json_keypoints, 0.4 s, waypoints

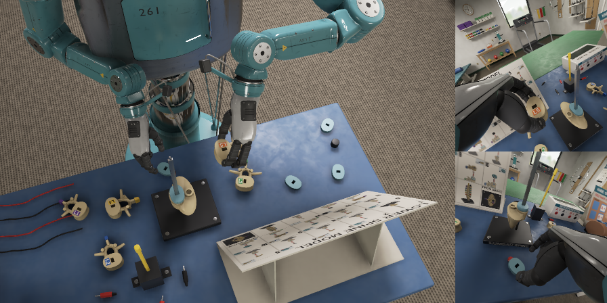R 317 -111 57, 17 30 -94, 87 -49 0, 33, tips 15 14 124, 15 80 125, 6 44 74. L 449 28 256, -2 -34 -94, -100 6 0, 45, tips 15 -17 124, 24 -78 125, 6 -76 125. Base. Camera 921 -142 1151, -45 17 -87, 32 95 1
{"right": {"points": [296.5, -146.9, 169.9, 293.7, -98.4, 57.1, 339.9, -124.2, 57.2], "thumb": [15.0, 13.7, 124.3], "index": [15.1, 79.7, 125.2], "middle": [6.5, 43.5, 74.4]}, "left": {"points": [451.8, 68.6, 368.5, 416.5, 29.4, 255.9, 481.3, 25.7, 255.6], "thumb": [15.1, -17.0, 124.3], "index": [24.5, -77.8, 125.2], "middle": [6.4, -76.0, 124.8]}, "base": [0.0, 0.0, 0.000]}

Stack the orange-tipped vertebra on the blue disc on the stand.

{"right": {"points": [296.5, -147.1, 170.0, 293.6, -98.4, 57.2, 339.9, -124.2, 57.3], "thumb": [15.0, 13.3, 124.4], "index": [15.2, 79.9, 125.2], "middle": [6.6, 43.5, 74.7]}, "left": {"points": [475.4, -31.2, 447.1, 450.2, -70.6, 333.8, 500.4, -71.4, 334.1], "thumb": [17.1, -38.1, 120.2], "index": [22.8, -65.5, 123.4], "middle": [6.4, -67.4, 122.7]}}
